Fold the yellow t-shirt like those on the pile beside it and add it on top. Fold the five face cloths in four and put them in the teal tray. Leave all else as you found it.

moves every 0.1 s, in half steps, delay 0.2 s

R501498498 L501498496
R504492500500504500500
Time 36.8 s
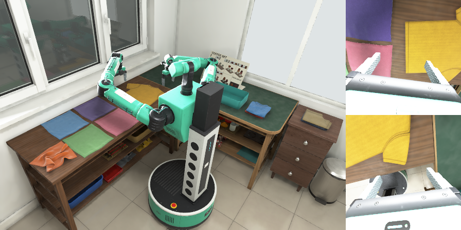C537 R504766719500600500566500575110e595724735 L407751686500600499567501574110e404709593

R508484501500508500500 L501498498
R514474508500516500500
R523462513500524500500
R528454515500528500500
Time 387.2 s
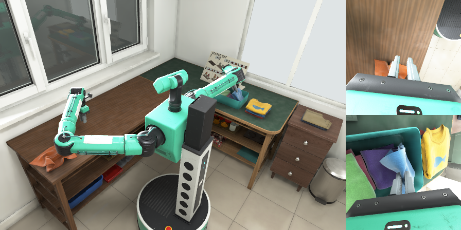C537 R653779716547581466566442452008e626703646 L369759568500600499579499438019e378722477

R497502501
hold
hold
hold
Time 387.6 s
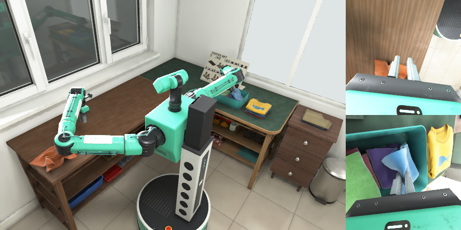C537 R651780717547581466566442452008e626704647 L369759568500600499579499438019e378722477

hold
hold
R501496496
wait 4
R502492494
R505484493
R509474488
R510470485500500500500
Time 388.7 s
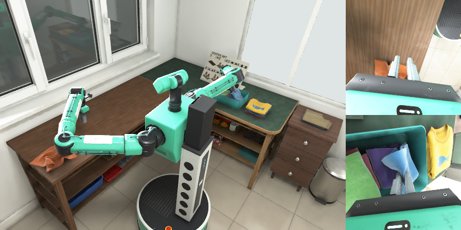C537 R652779716547581466566442452008e626703646 L369759568500600499579499438019e378722477

R515470482
R518470481500498500500
R523472481
R526474478500500500500
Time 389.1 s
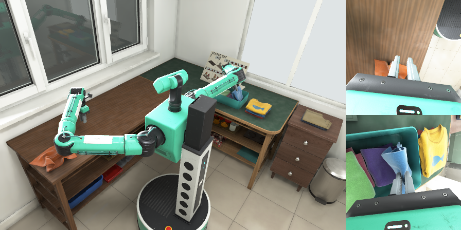C537 R655774714547582466566442452008e627700642 L369759568500600499579499438019e378722477

R528482477
R531490476e510500480
R534498475
R536500473
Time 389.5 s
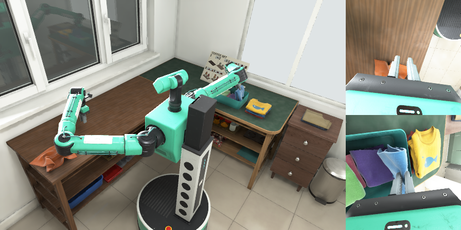C537 R660769710546582467567443452008e629698637 L369759568500600499579499438019e378722477

R534502475
R528506477
R520516482
R513526488
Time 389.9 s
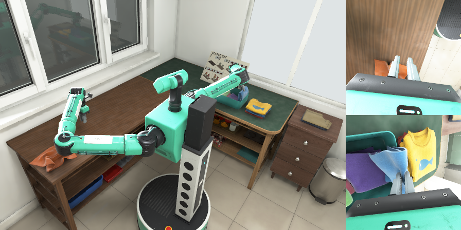C537 R667770705546582467567443452008e631698634 L369759568500600499579499438019e378722477

R507528494
R498524499
R484514509e500514511
R471506519
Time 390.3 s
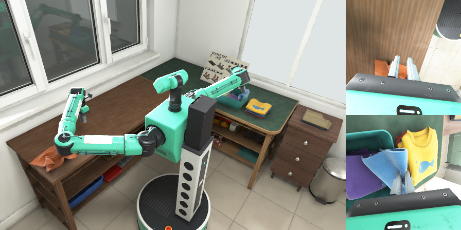C537 R670776703546582466567443452008e631700634 L369759568500600499579499438019e378722477

R467504524
R468504522500500500500
R469504520
R469504520
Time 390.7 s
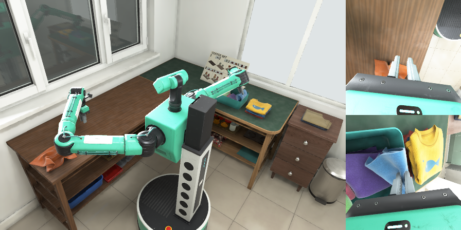C537 R663778708546582467567443452008e630702638 L369759568500600499579499438019e378722477

R470504521
R471506519
R474508518
R477508515e495516517
